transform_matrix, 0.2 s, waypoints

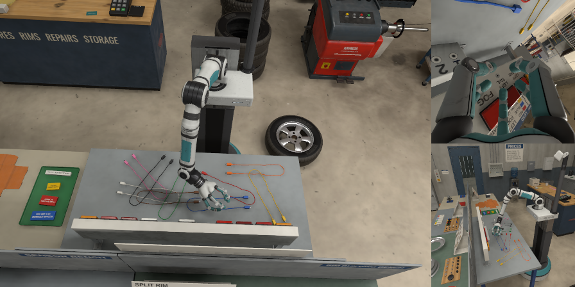R 664 76 1007, 45 75 -48, 26 40 88, 49, tips 0 -33 147, 31 -10 146, 19 26 147, -19 26 147, -31 -10 146. Base. Camera 1206 4 2393, -55 1 -84, -3 100 4
matrix: -0.851 0.264 0.454 0.664 0.525 0.401 0.751 0.076 0.016 0.877 -0.479 1.007; gripper: 0.049; thumb: 0.000 -0.033 0.147; index: 0.031 -0.010 0.146; middle: 0.019 0.026 0.147; ring: -0.019 0.026 0.147; little: -0.031 -0.010 0.146
base: 0.000 0.000 0.000

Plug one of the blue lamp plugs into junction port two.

matrix: -0.878 0.346 0.329 0.653 0.453 0.383 0.805 0.110 0.153 0.857 -0.493 0.996; gripper: 0.050; middle: 0.020 0.027 0.146; ring: -0.020 0.027 0.146; little: -0.032 -0.010 0.146
base: 0.000 -0.001 -0.001
